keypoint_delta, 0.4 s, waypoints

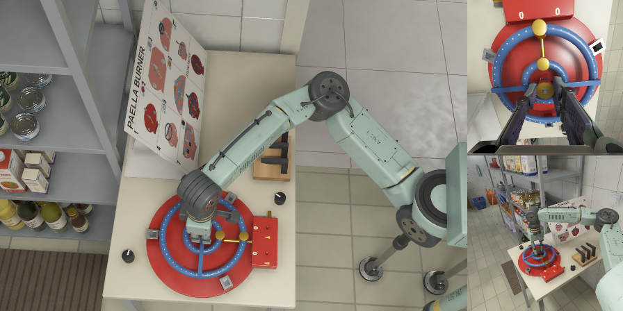R -43 1236 407, 0 100 0, -14 0 -99, 29. Camera 1323, 2 90 44, 100 -3 0

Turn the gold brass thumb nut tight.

R500499501511500460489500537
